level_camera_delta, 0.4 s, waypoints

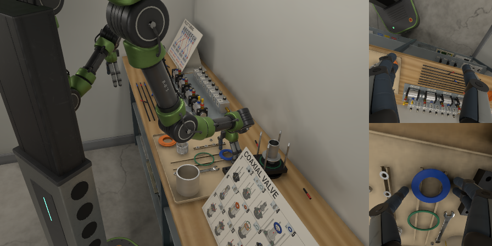R 203 897 1111, 0 100 0, 52 0 -86, 89, tips 0 -54 146, 12 53 147, -12 53 147. L -339 643 1368, 0 100 0, -46 0 89, 126, tips 0 75 145, 12 -74 147, -12 -74 147. Base. Camera 1780, 0 55 83, 100 -1 0

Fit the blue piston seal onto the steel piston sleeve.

R500502500500500500492t500504500i500495500m500496500 L500500500 B500500500
